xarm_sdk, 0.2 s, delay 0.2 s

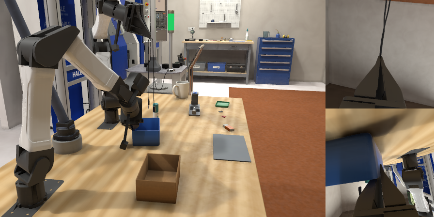R 217 98 51, -13 80 -59, -99 -17 -1, 3. L 259 183 387, 92 -24 -31, 27 96 6, 1. Camera 476 -833 422, -15 95 -29, 99 16 0
right.set_servo_cartesian([216.6, 98.1, 51.3, -179.2, 53.8, -79.7])
right.set_gripper_position(31)
left.set_servo_cartesian([259.1, 183.1, 386.7, 169.4, 71.7, 154.4])
left.set_gripper_position(12)

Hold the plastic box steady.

right.set_servo_cartesian([216.8, 97.9, 51.3, -179.1, 53.8, -79.6])
right.set_gripper_position(4)
left.set_servo_cartesian([259.1, 183.0, 386.8, 169.5, 71.7, 154.5])
left.set_gripper_position(0)
